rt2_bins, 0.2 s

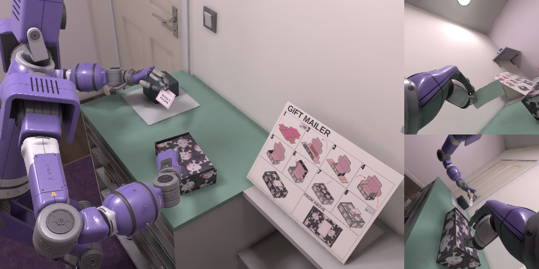R 402 -229 920, 42 43 -80, 4 87 49, 29, tips 15 25 124, 21 69 126, 4 69 125, -13 69 122. L 496 169 954, 66 -60 -45, -34 29 -89, 0, tips 16 -41 124, 21 -53 125, 5 -51 126, -13 -46 122. Base. Camera 152 -1115 1817, 28 72 -64, 93 -36 1

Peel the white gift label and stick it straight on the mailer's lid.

0 135 130 129 123 143 128 179 128 128 128 128 128 128 128 128 128 128 128 128 129 92 127 128 126 98 254 128 128 128 128 128 128 128 128 128 128 128 128 128 128 128
